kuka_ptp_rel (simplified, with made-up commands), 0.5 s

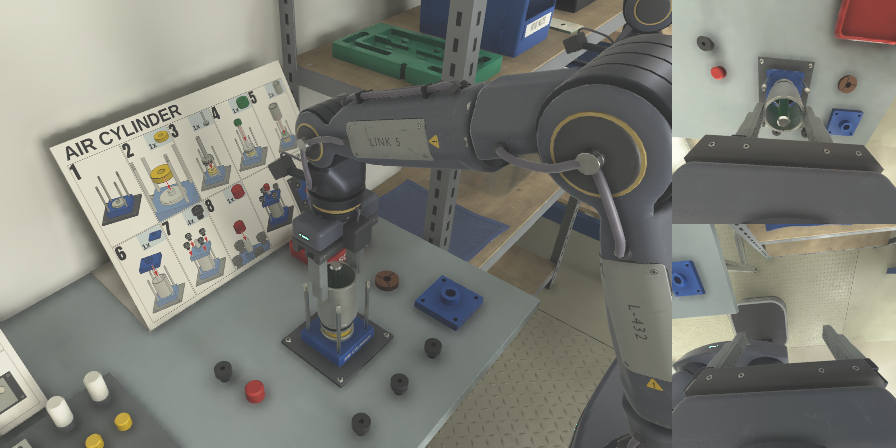R joints -33 -5 -20 111 -21 80 18, 329 -235 207, 0 0 -100, 0 -100 0, 110. L joints -29 31 -29 86 -6 67 6, 500 194 132, 0 0 -100, 0 -100 0, 56. Torso joints 424. Base. Camera 141 588 650, 53 -58 -62, -74 -67 -1

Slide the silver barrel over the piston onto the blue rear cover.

L: PTP_REL {A1 0.64, A2 0.79, A3 0.15, A4 0.84, A5 0.20, A6 -1.73, A7 -0.22}
L: GRIP(46.2)
